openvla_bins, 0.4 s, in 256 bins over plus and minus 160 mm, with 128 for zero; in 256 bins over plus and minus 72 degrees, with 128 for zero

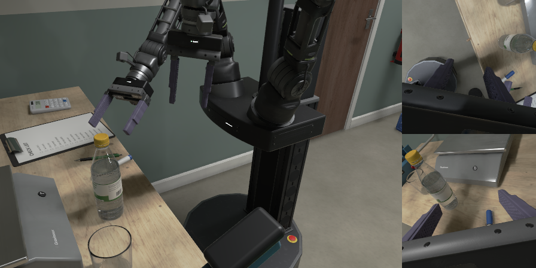R -240 -23 893, -38 83 -41, -87 -18 45, 110. L -28 -77 748, -12 91 40, -99 -14 1, 60. Camera 581, 3 -87 -49

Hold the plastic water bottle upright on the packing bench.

133 131 122 125 126 130 255 118 126 130 127 135 131 138
